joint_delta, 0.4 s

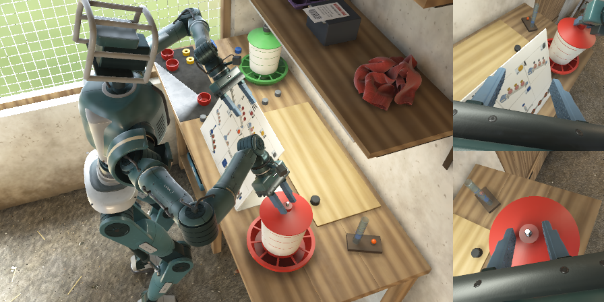R joints 130 69 -125 126 -117 95 103, 439 -394 233, 41 -52 -75, -77 -63 1, 41. L joints 97 31 -74 124 -109 64 46, 407 -53 320, 46 -64 -62, -81 -58 0, 68. Torso joints 414. Base. Camera 51 -1108 1346, 18 64 -75, 97 -25 2

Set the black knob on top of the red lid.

R503500503498503503496503 B500500500
